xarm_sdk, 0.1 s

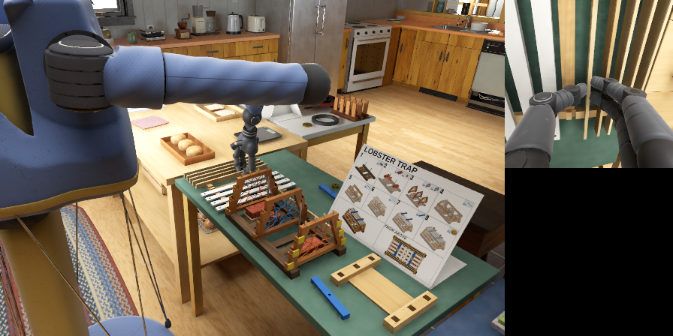R 645 248 818, -4 21 -98, -19 96 21, 1, tips 0 -12 175, 15 11 177, -15 11 178. Camera 96 -1127 1575, 35 82 -45, 92 -39 1
arm.set_servo_cartesian([644.9, 247.7, 818.4, 167.8, -0.2, -168.7])
arm.set_gripper_position(4)
arm.move_thumb(0.0, -12.4, 175.5)
arm.move_index(15.2, 10.9, 177.4)
arm.move_middle(-15.2, 10.7, 177.7)

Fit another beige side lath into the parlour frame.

arm.set_servo_cartesian([645.5, 245.9, 830.3, 167.8, -0.2, -168.8])
arm.set_gripper_position(0)
arm.move_thumb(0.0, 9.3, 163.4)
arm.move_index(15.2, -6.6, 169.0)
arm.move_middle(-15.2, -6.8, 169.2)
